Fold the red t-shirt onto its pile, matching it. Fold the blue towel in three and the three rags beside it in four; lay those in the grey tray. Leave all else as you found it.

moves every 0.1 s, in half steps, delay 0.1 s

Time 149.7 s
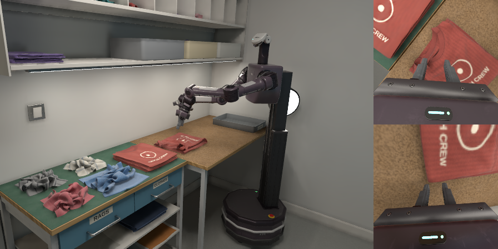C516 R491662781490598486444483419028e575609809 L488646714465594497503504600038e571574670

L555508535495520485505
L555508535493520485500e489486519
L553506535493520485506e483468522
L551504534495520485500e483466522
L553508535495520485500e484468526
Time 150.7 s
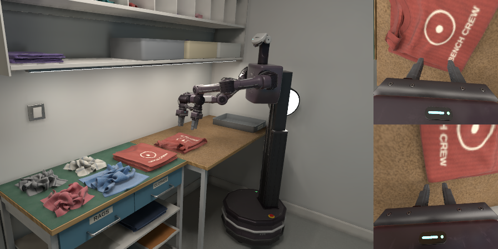C516 R491663781491599486444483419028e575609809 L518654734486599493540512591055e566564680

L558526545491516495500e487488557
L554522539491514495500e492496550
L545518534493512495500e495494549
Re497498503 L534514523495508496500e496498535
L522508515499504497500
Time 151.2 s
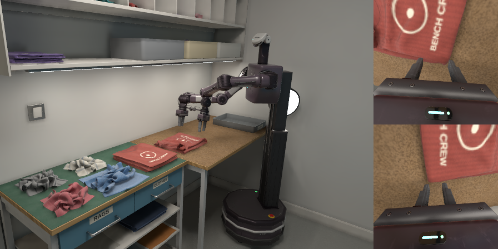C516 R491663781491599486444483419028e575608809 L533661746489598486554517583058e563560694

L513504505
L504498501500502500500
hold
hold
hold
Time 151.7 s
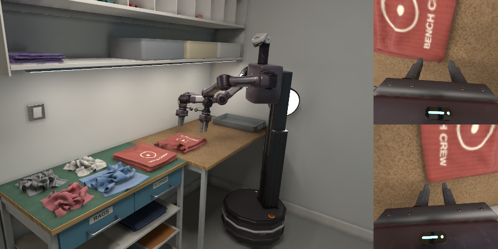C516 R491662781490598486444483419028e575609808 L535662748490598486556518581058e563561696

hold
L501500496
hold
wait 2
R503504499500500500504 L503504499
R503512499500500500514 L504512500500502500497
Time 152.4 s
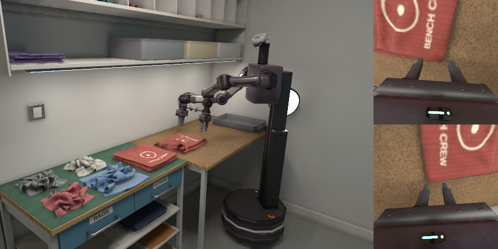C516 R491662781490598486444483419028e575609808 L535663748490598486556517581058e563561696

R502520501502502501500 L507520498
R502526501501504503523 L507526498500502500500
R503530499499504502500 L506532500500504500500
R503532499 L504534500
R502534501500502500500 L503536497
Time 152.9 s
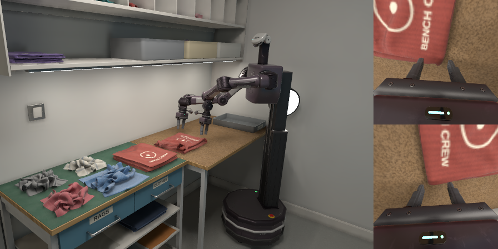C516 R491669781490598486442483420053e576610811 L536669748490598486558517580055e563565697

R501536498 L503536497
R501530496 L503532497502502501497
R503524497 L501526496
R503516497 L501518496499500502500
R503510499 L503510499
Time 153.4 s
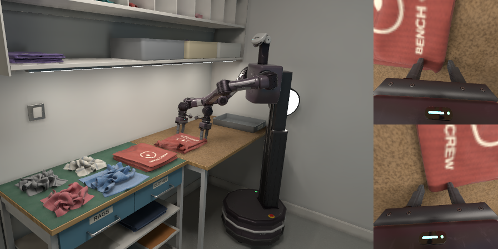C516 R490679781490599486442483421053e576610813 L536678747490599486559517579055e564570698

L502504501
hold
hold
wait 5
R503498497
hold
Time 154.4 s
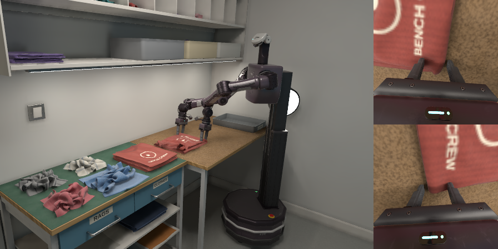C516 R490680781490598486442483421053e576610814 L536680747489598486558518579052e564571699

R503498497
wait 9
R503500499 L501502498
R503502499 L501504498
R503504499 L503504497
R503504499 L503504497
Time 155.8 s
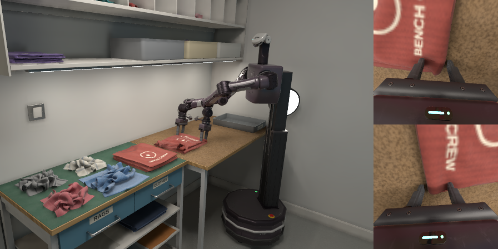C516 R490681781490598486442483421053e576609813 L536681747489598486558518579052e564572699

R503504497 L501504496
R503504497 L501504498
R503504497 L503504499
R503506497 L503506499
L501506498
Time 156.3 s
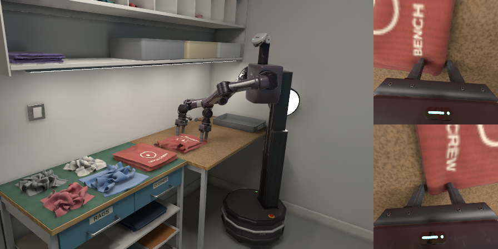C516 R490682781490599486442483421054e575609813 L536682747489598486558518579052e565572699

R503504497500500500493 L500506496501500498495
R501504496
R500504494498500499492 L498504493499500502492
R499502491497500501493 L496504492
R498502493499500502492 L496502492500500500492
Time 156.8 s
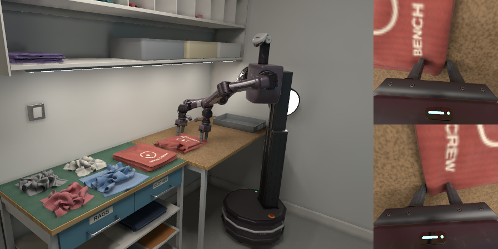C516 R490682781490599487442483421046e574608813 L536682747490598486559517579046e565573699

R500502496500500500493 L496502492
R500500496500500500492 L500500496500500500492
R501500496 L498500493
R501502496500500500492 L500502496500500500492
R501502496 L500502496
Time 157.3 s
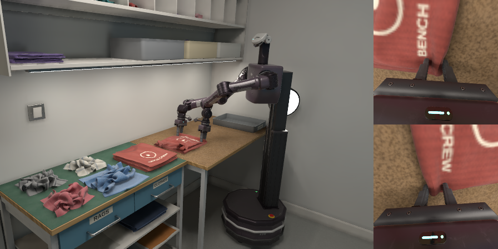C516 R489682779490598486442483421031e574608812 L535682746490598486559518579030e565572699

R503504497500500500493 L502504494500500500493
R501502496 L500504494
R501502496502500501493 L502504494501500498493
R502504494 L500504494
R502504494501500498494 L498504493500500500494
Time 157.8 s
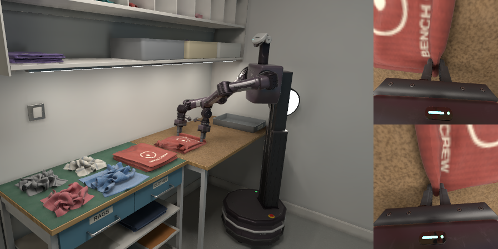C516 R488682778489598486442482421014e573607812 L534682745489598485558518579014e565572698

L498504493
R501504496500500500497 L498504493
R500504494 L499504491
R500504494502500501497 L499504491500500500496
L498504493
